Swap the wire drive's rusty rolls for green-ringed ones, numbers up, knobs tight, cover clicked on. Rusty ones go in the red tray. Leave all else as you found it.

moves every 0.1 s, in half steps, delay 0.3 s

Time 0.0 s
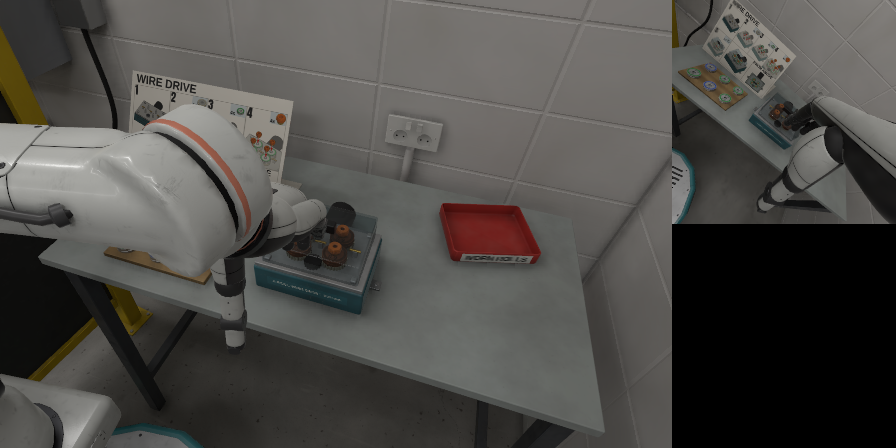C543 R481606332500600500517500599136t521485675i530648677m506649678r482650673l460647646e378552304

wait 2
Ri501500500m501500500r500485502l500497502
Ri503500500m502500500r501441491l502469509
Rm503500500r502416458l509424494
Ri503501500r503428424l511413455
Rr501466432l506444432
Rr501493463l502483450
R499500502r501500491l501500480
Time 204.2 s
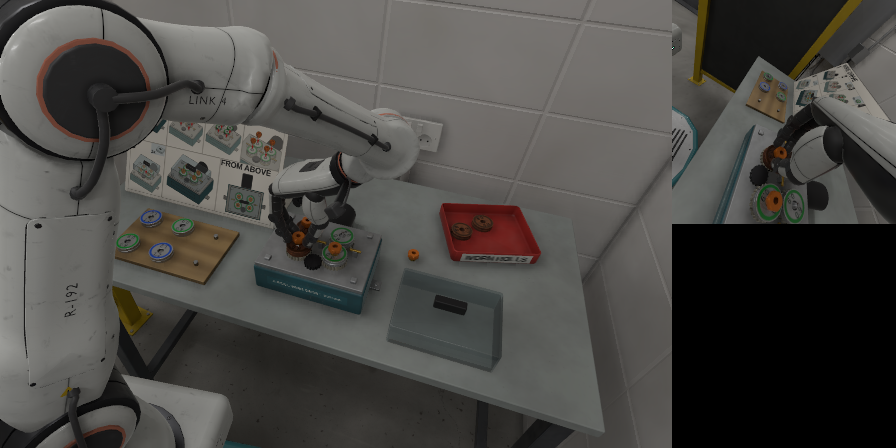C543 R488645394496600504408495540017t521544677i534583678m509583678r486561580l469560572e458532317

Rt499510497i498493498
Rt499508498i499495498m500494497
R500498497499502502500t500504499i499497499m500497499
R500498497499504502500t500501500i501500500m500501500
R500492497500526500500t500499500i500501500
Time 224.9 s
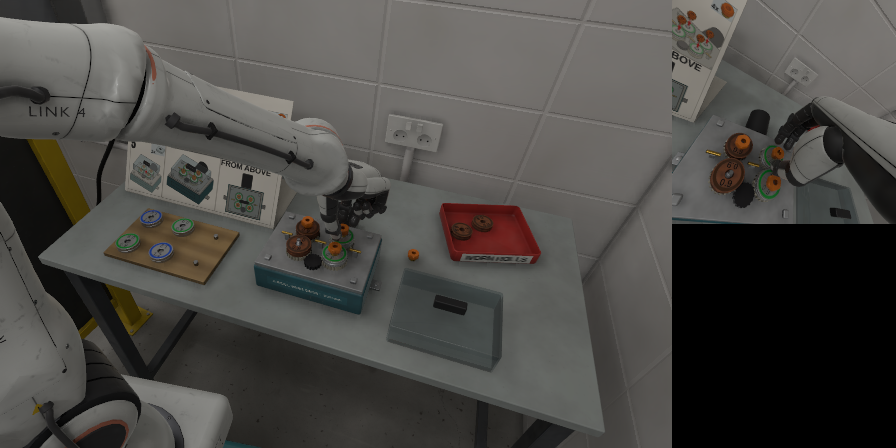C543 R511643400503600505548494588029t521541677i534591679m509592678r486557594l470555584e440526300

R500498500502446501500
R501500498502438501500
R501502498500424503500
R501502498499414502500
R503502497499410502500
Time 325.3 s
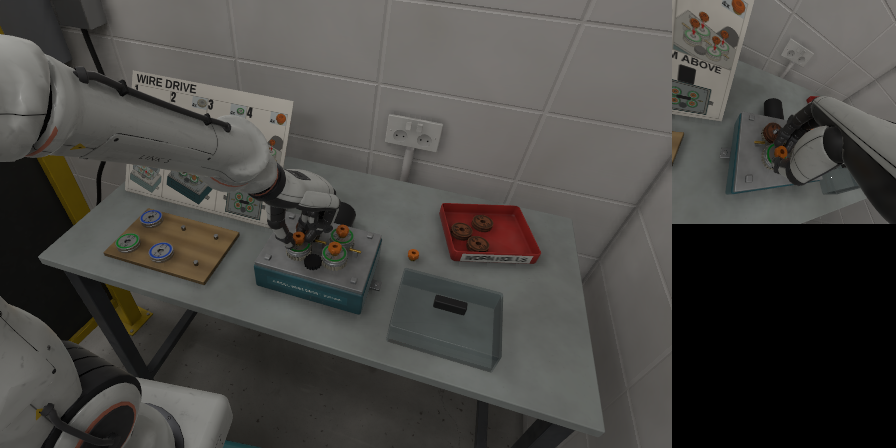C543 R489646394500600500573500568018t521546676i534585678m508585678r485561579l469559572e432526288

R501498498498586499500
R500498500498598499500
R500498500497604500500
R500498500497610500500
R500500500497614500500
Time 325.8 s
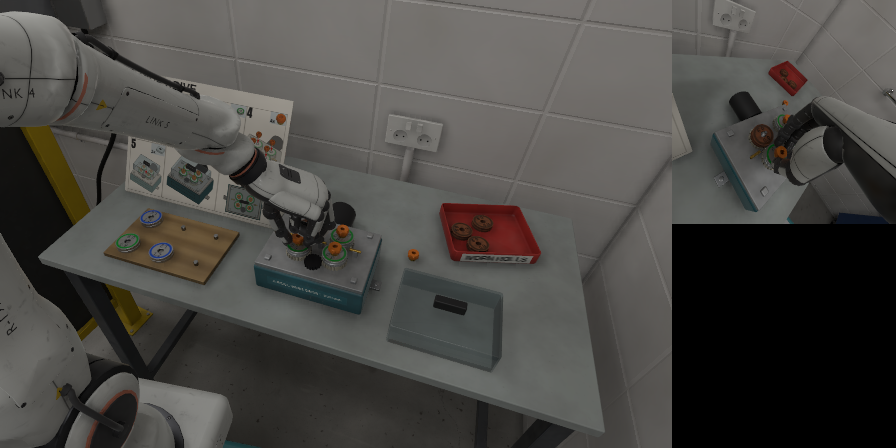C543 R489646394500600501600500509018t521545676i533585678m509584678r485561579l469559572e436526301

R501498498496612502500
R501498498497610503500
R501500498499610502500
R500500497499612502500
R500498497500612503500
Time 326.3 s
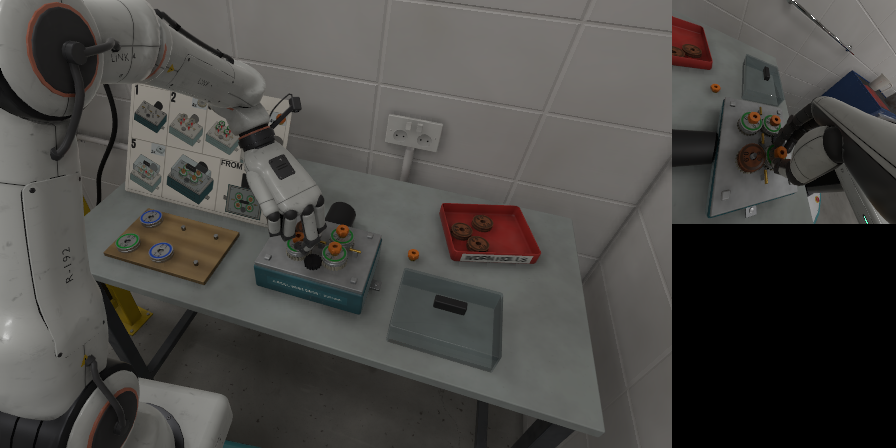C543 R489646394501600501558500419018t521545676i533584678m509584678r485561579l469559572e443534329

R500498497502612501500
R500498497502612501500
R500498497503608503500
R500498497503590503500
R500498497503546503500
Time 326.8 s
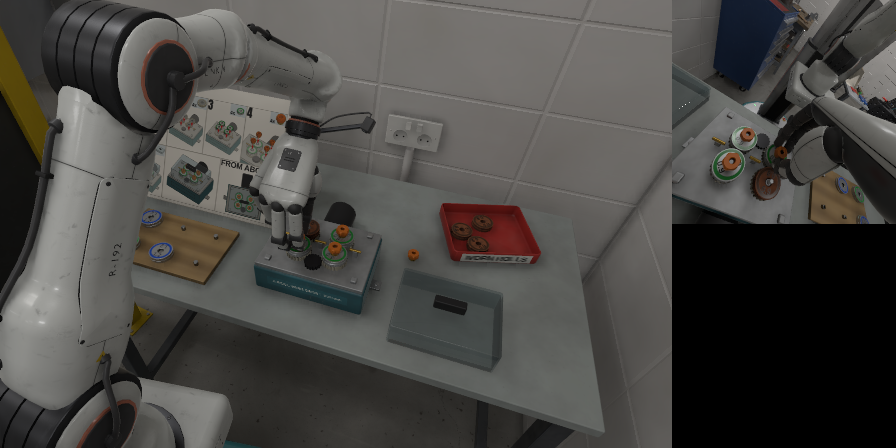C543 R489646394502600499456500410018t520545676i533584678m508584678r485561579l469559572e457543341

hold
R498498499t502511497i499497499m500494497
Rt502509498i500498499m500495497
Rt501505499i500499500m500497499
R498496499500498500500t500501500i500499500m500499500
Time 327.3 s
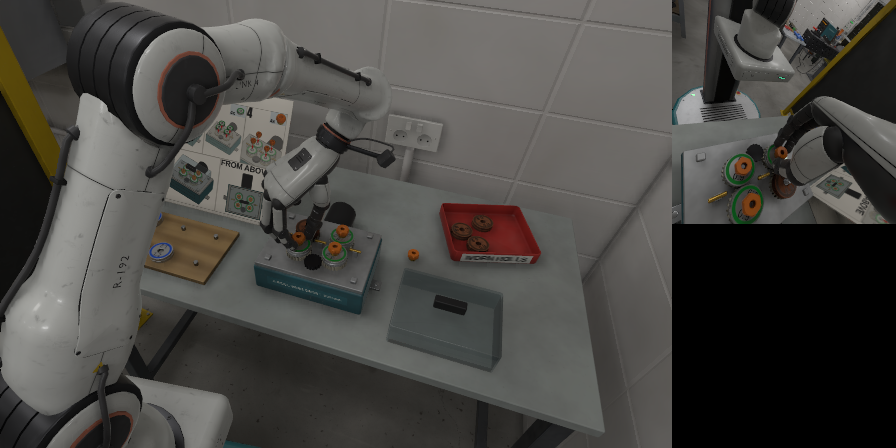C543 R489646394500600499412500453018t520545676i533584677m508584678r485561579l469559572e463542336

R500494497500482500500t499499500i499500500m500501500
R500488497500450500500t499499500i500501500m500501500
R500484500500420500500t499498500i500502500m500502500
R499488502500400500500t500498500i500503500m500502500
R498496499498392499500i500503500m500503500
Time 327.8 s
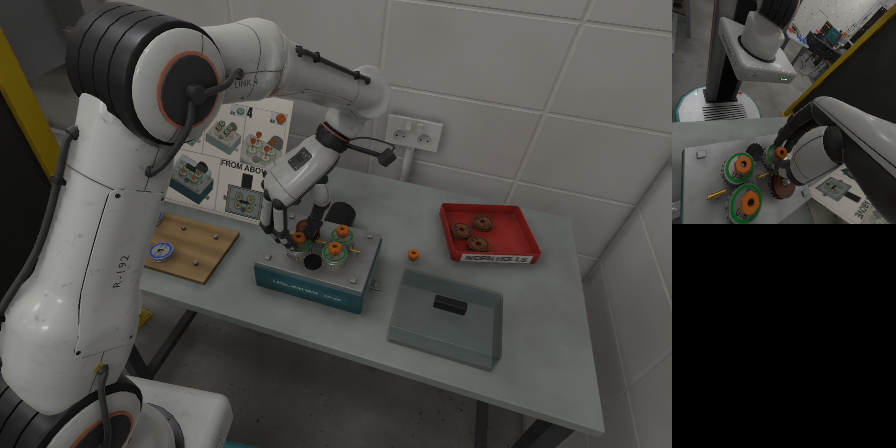C543 R489646394500600500415500447020t520543677i534585678m509585678r485561579l469559572e462542337

R498498499497388497500t501500500i500503500m500503500r500499501l500499501
R500498500497386497500i500503500m500504500r500500505l501498505
R500498500500388497500r500498505
R500498497500388497500t501500500i500502500r500498509l501498508
R498496499500388497500r500499506l500499505
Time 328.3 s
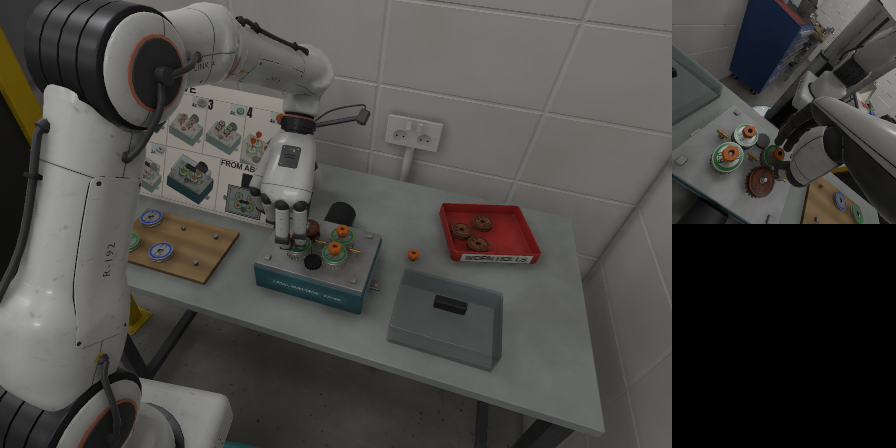C543 R489644394499600501491501400026t520541677i533588678m509589678r485560580l469559572e452540339

R498496499500390500500r500500505l500500504
R498496499500390500500r500500503l501500502
R500496497501390498500r500500503l501500502
R500496497503396500500l501500502
R500498497503404500500r500499502l500500502
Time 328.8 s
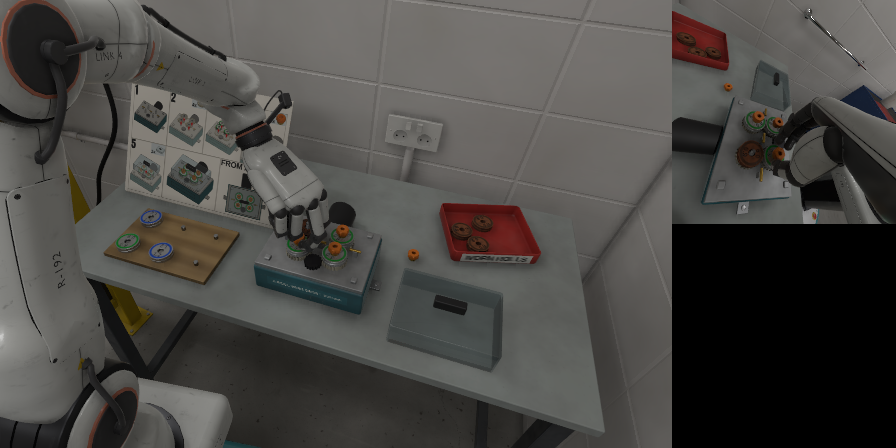C543 R489644394499600500583501444029t521541677i533591678m509592678r486558590l469556581e440530320

R498498499503416500500
R497498497504428501500r500499501l501499501
R498496499504436501500
R500496497504446501500
R501498498503456500500
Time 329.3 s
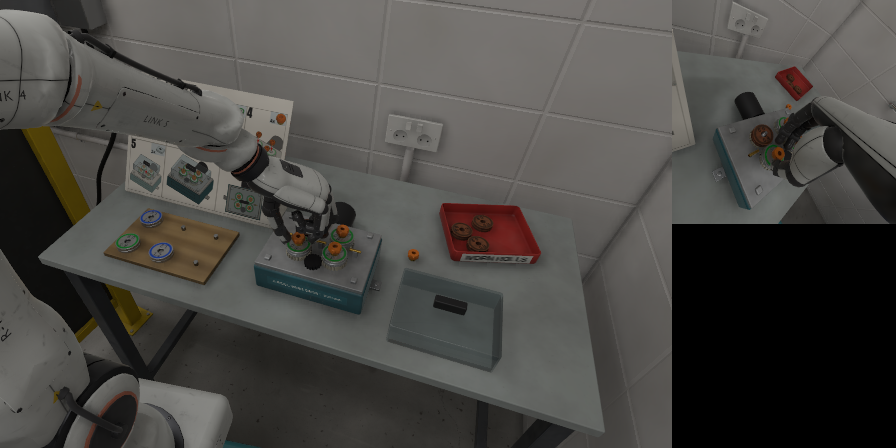C543 R489644394500600498594501535029t521541677i533591678m509592678r486557593l469556584e435526295

R501498498503464500500
R501498498504470501500
R503496500504472501500
R503498500502474501500
R503498500502476501500
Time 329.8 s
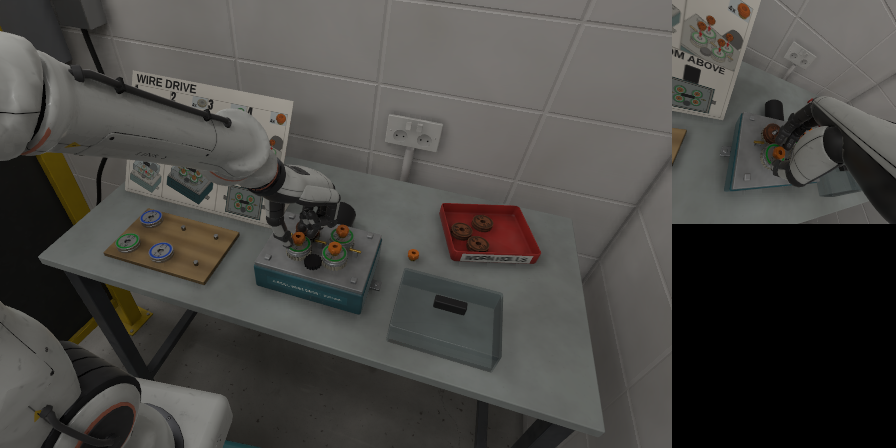C543 R488644394500600498566501575029t521541677i533591678m509592678r486557594l470555585e432526287

R500500500502476501500
R500498500502474501500
R500498500500472500500
R501498498500470500500
R501500498502466501500
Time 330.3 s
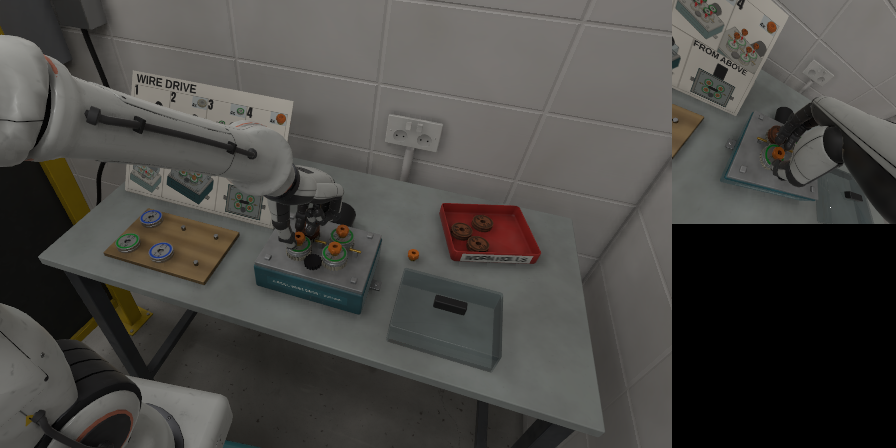C543 R488644394500600499545500589029t521541677i533591678m509592678r486557594l470555585e431526288

R500500500502464501500
R502498501502458501500
R501500498500450503500
R501500498500444503500
R501500498499432502500
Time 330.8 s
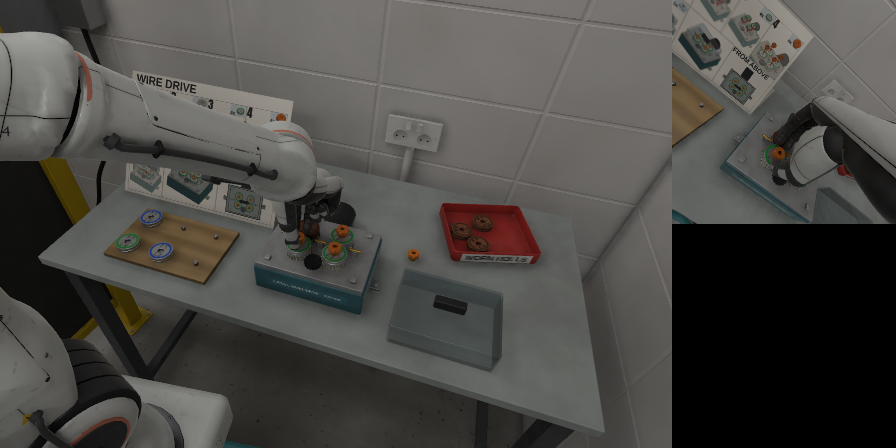C543 R488644394501600500516500599029t521541677i533591678m509592678r486557594l470555585e433526292

R501500498499420502500
R501502498499406502500
R501502498497396503500
R503508497497392503500
R503516497496392502500
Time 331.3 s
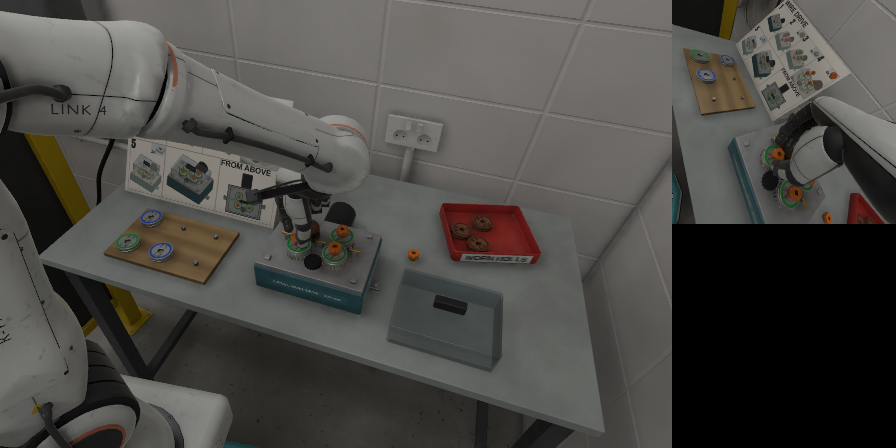C543 R488643394501600501457500590029t521541677i533591678m509592678r486557594l470555585e444527303

R501516498495422503500
R500508500495466503500
hold
hold
hold
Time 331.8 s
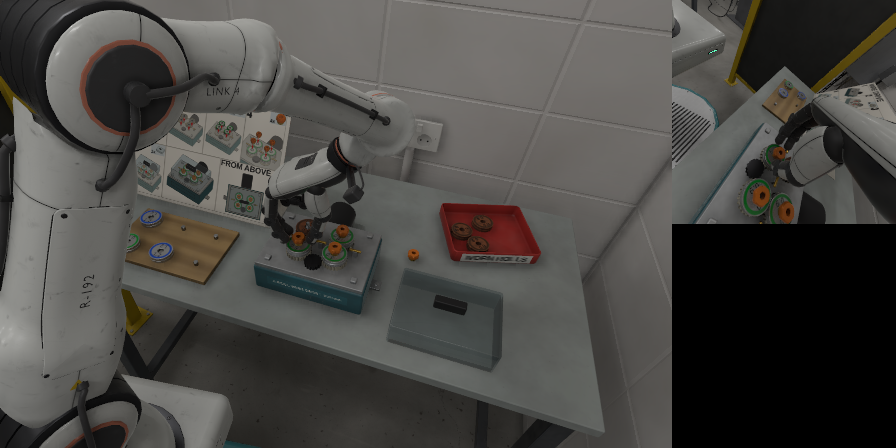C543 R488646394501600502402500519029t521541677i533591678m509592678r486557594l470555585e461535323

R500500497
hold
R501500496
hold
hold
Rm500499499
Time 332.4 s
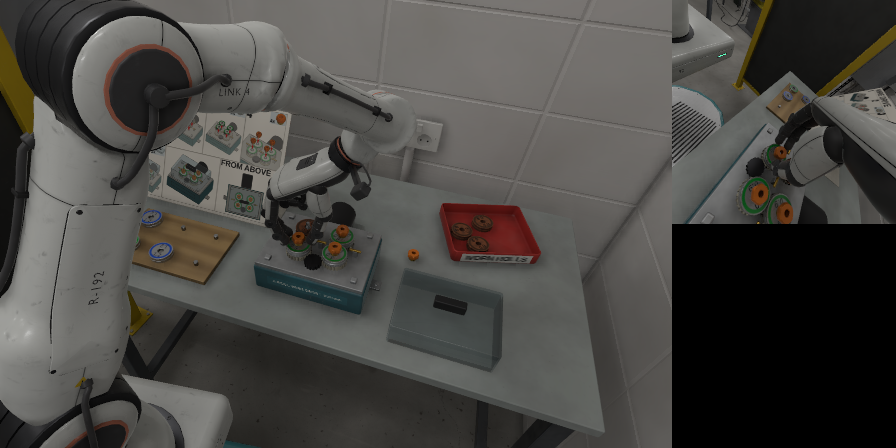C543 R489646394500600500401500517029t521541677i533591678m509592678r486557594l470555585e462536325

Rt500505500i500496500m500494499
hold
Ri500495500m500496500
Rt500499500i500495500m500500501
Ri500495500m500501500
Ri500498500
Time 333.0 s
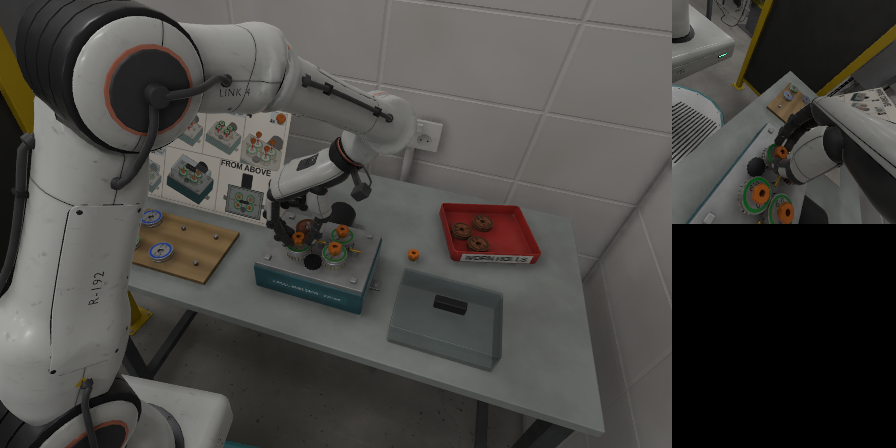C543 R489646394500600500401500517021t521545677i533588678m509587678r486557594l470555585e462536324

Rt501506499i500499499m500497499r500500499l500500499
Rt501510498i499498499m500496499r500500496l500500496
R498500499500528500500t501508498l501500496
R498498499498572499500i499497499r500500496l501501496
R498498499501598498500t501508498i499496499m500497499r500500496l501501496
R498498499503608497500t501509498m500496498r500501496
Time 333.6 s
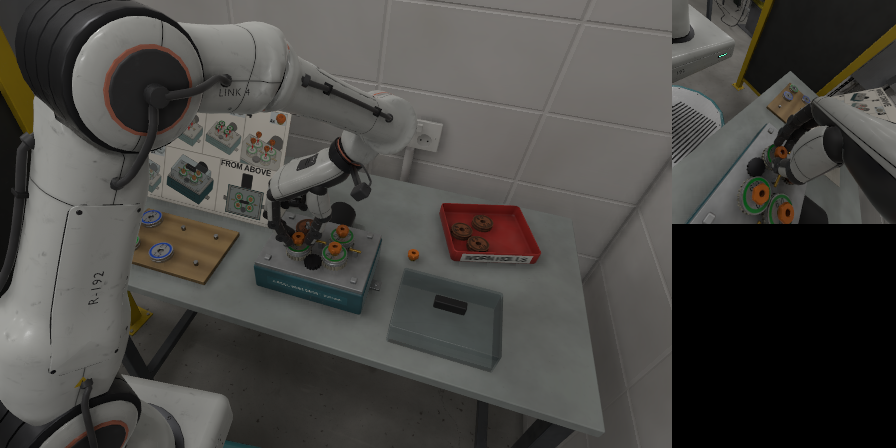C543 R489646394500600500401500517019t521545677i534585678m509586678r486557592l470555583e462536324

R498498499503606497500t501511497i499495498m500496498r500501496l501501497
R500498497503596497500t501512497m500495498r500501496l500501497
R500498497503588497500t501513496i499494498r500501496l500501497
R498498499504574495500r500501496l500501497
R498496499504564495500m500494498l500501497
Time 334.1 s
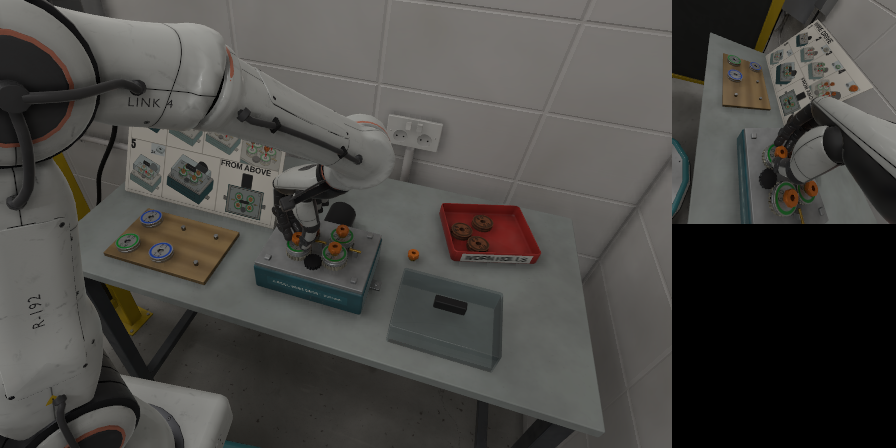C543 R489646394499600498449501586018t521546676i533585678m509585677r486557586l470557577e449528308

R498498499501554496500r499502498l500501498
R501498498500544497500
R501498498500538497500
R501498498500532497500t502512497r500502499l500501500
R500498500500528497500
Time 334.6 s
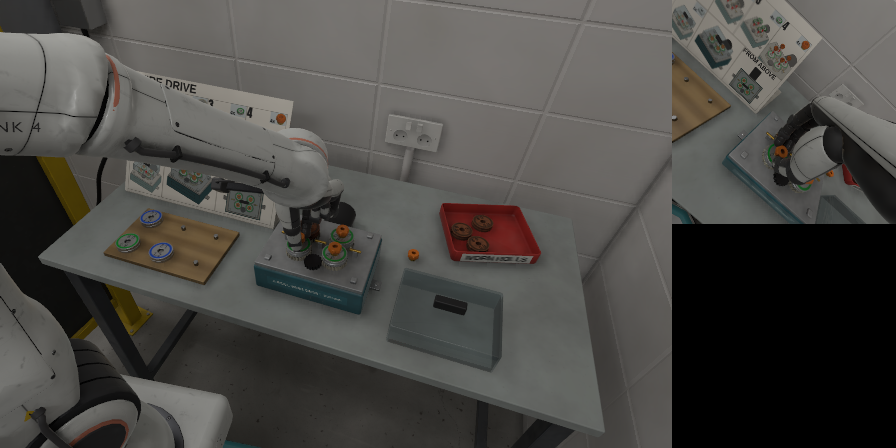C543 R488646394499600499515501599017t521547676i533585678m509586678r486559581l469559573e435526294

R500498500500526497500
R501498498501524498500
R501498498500522500500
R501498498500522500500
R501498498498524499500
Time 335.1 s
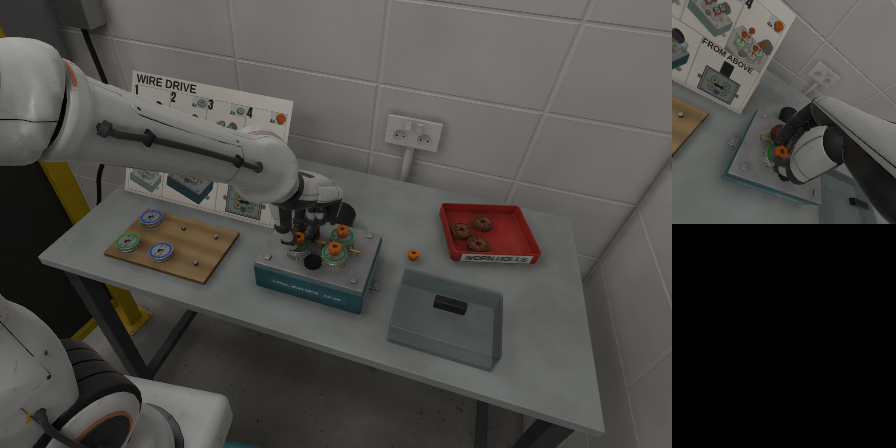C543 R488646394500600499544501590017t521547676i534585678m509586678r486561580l469560572e432526289

R501498498498526499500
R501498498498530499500
R501498498500534500500
R501498498500540500500
R501498498498550499500
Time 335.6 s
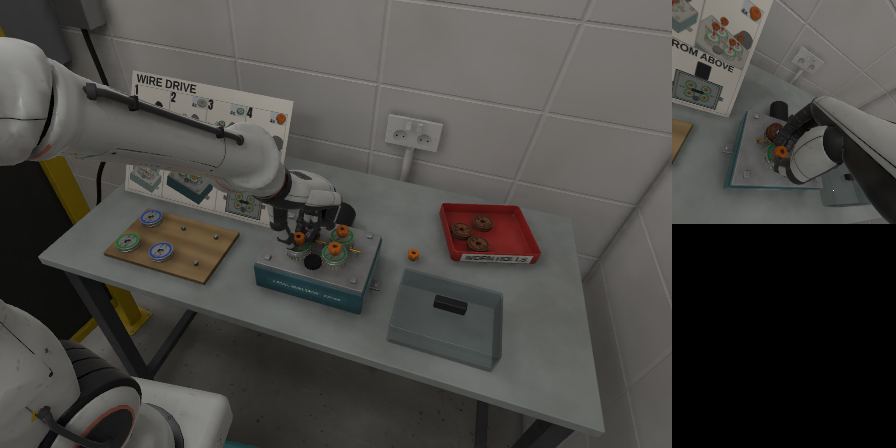C543 R488646394500600500563500577017t521547676i534585678m509586678r486561580l469560572e432526288

R501498498498560499500
R501498498498570499500
R503498500498584499500
R503498500498594499500
R503498500497604500500
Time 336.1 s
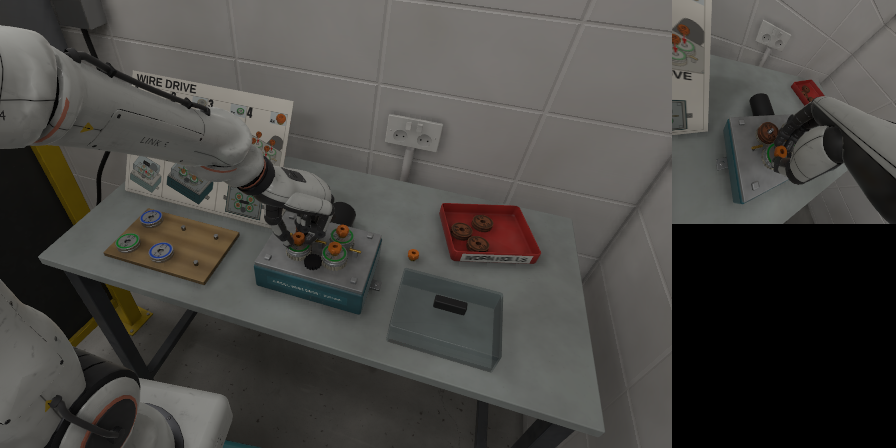C543 R488646394499600501590500543018t522547676i534585678m509586678r486561580l469560572e434526292

R501498498497608500500
R501500498496612502500
R501500498497612503500
R503500497497612503500
R503500497499610502500
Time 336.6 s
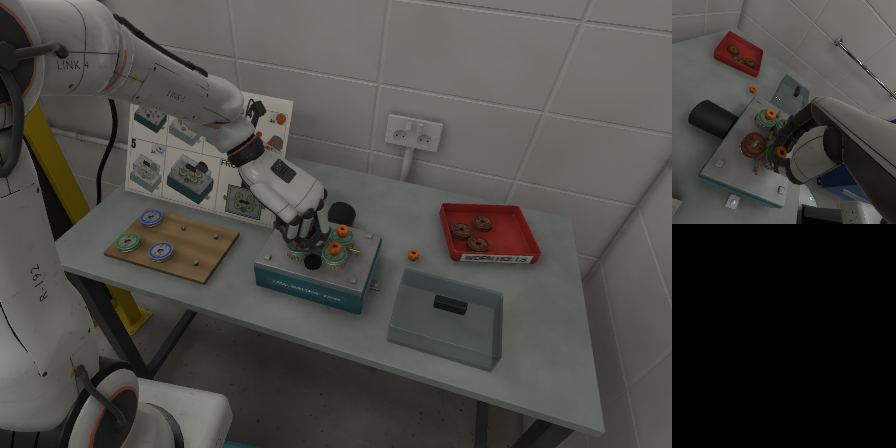C543 R489646394501600502589500454018t522546677i533584678m509585677r486561580l469560572e439529317

R501500496500612503500t500514496i500496498
R501500496502612504500
R501500496502610504500
R501498496502610504500
R500498497503608503500
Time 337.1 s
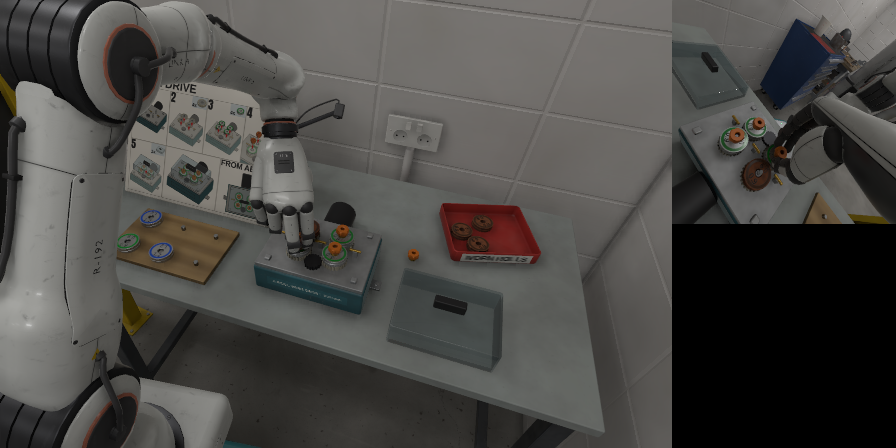C543 R489646394502600500502500400018t521545677i534584677m509585677r486561580l469560572e450540339

R500498497503598503500t503514496i499497499
R500498497503556503500
R500498497505518504500
hold
hold
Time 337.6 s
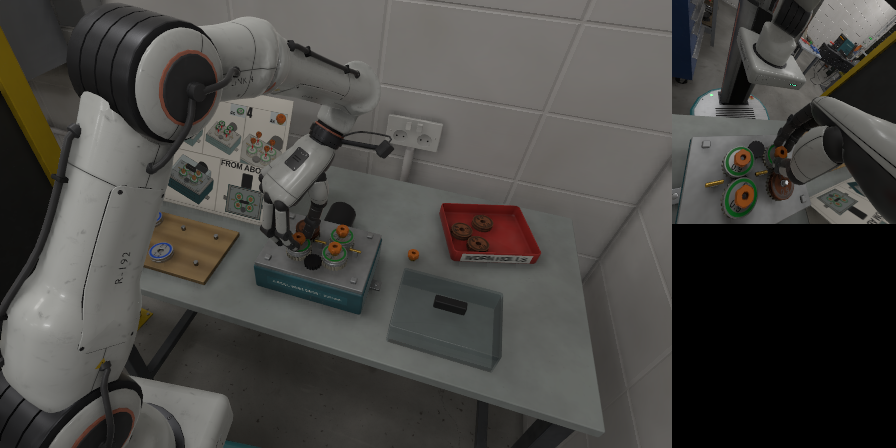C543 R489646394502600498416500446017t519546676i534584677m509585677r486561580l469560572e462542337

R500498497503496500500t502510498i499498500m499496498
R500496497502488501500t501503500i500499500m500499500
R498488499502458501500t500499500i500501500m500501500
R498484499502426501500t500499500m501502500
R498488499502404501500t499499499i500502499
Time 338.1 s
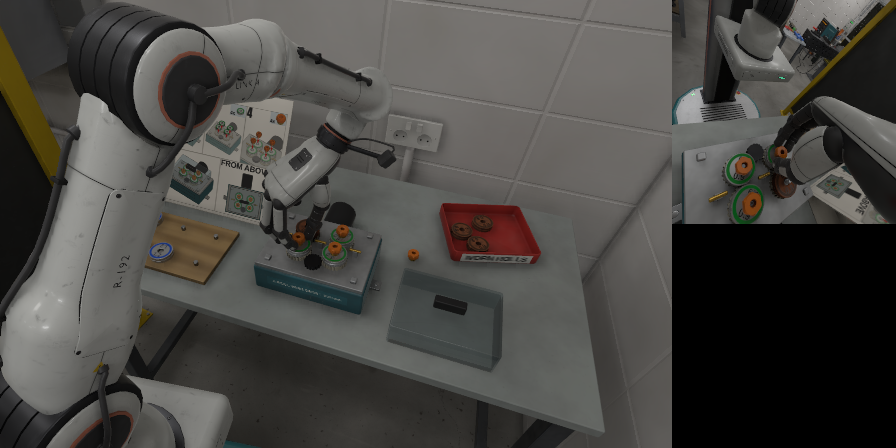C543 R489646394500600499412500452018t520546676i534584677m509585678r486561580l469560572e463542336

R500496500500392500500t499499499i500503500m500503500
R499500502498388499500t500497499m500503500
R499498502498386499500t500498500
R498498499498384499500i500502500m500502500r500499502l500499502
R498498499500386500500t501500500i500503500r500500505l501497507
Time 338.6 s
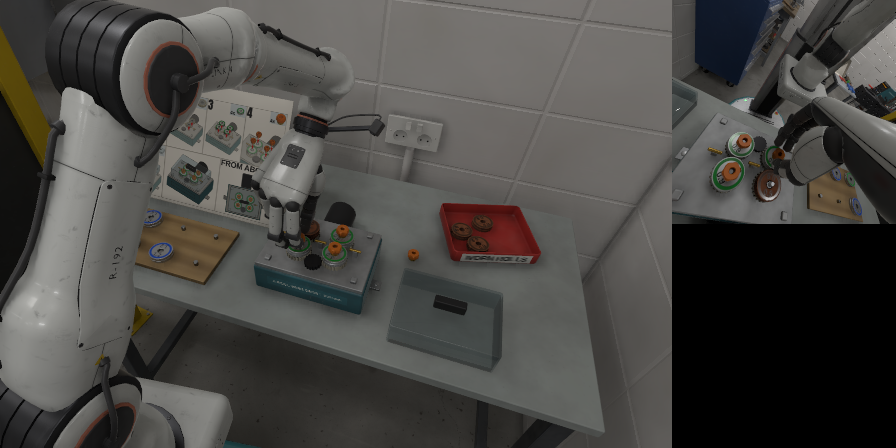C543 R489644394500600501464501407023t520543676i534586677m510588678r486561580l469560572e456542339

R498498499500388500500t501500500i500503501r500498506l500498505
R500498500500386500500m500501500r500495507l501498507
R498498499500386500500r500496506l500500504
R498498499500386500500r500498505l501500502
R497498497503394500500r500500503l501500502
